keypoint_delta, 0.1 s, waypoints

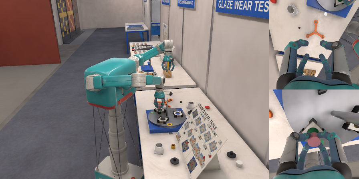R 164 790 1546, 0 100 -1, -84 0 -54, 28, tips 0 -20 122, 20 0 122, 0 21 122, -21 0 122. L 258 563 1766, 1 100 1, -47 1 -88, 46, tips 0 30 124, 29 0 123, 0 -29 123, -30 0 123. Base. Camera 897, -2 38 92, 100 4 0

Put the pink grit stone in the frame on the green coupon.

R502509501488500493513500508t500516492i478500488m500477488r523500488 L501500501498498494501500502i501500500m500499500r500500500 B500500500
